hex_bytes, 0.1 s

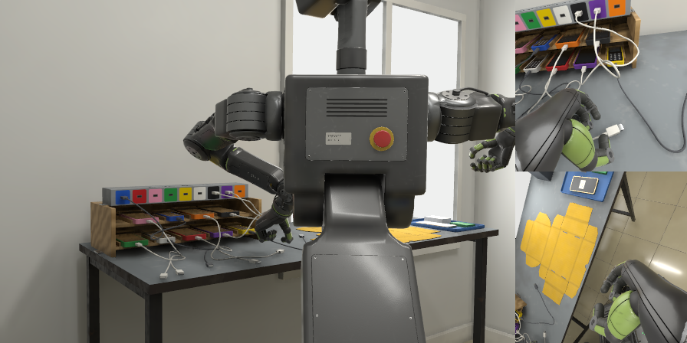R 639 38 1497, -91 42 1, 36 77 53, 8, tips 17 30 107, 18 64 108, 6 44 74, -10 40 66, -21 39 59. L 60 270 1418, 25 89 38, 83 1 -55, 15, tips 17 -26 106, 17 -68 108, 6 -43 74, -10 -40 66, -21 -39 59. Base. Camera 303, 0 5 100, 100 -1 0

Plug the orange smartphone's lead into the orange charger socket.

800800800800800800E948008008008008008008008008008008008008008008007FF80F7FF800800800D7A800800800800800800800800800800800800800800800800800800
